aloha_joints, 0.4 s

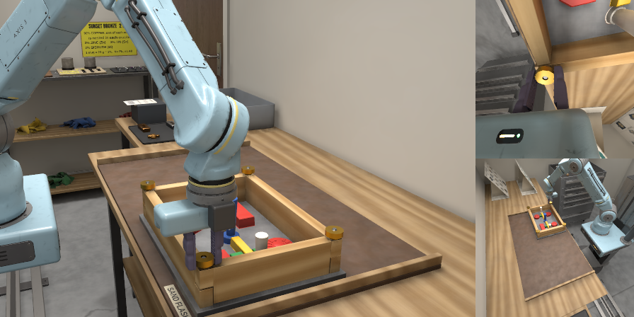R joints 39 40 -22 99 6 52 4, 375 -426 100, 0 0 -100, 100 3 0, 27. Torso joints 519. Base. Camera 161 -979 445, 39 86 -32, 91 -41 1
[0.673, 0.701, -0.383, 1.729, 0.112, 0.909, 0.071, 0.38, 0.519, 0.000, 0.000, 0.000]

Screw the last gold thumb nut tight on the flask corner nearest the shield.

[0.535, 0.773, -0.636, 1.707, 0.314, 1.003, 0.731, 0.33, 0.519, 0.000, 0.000, 0.000]
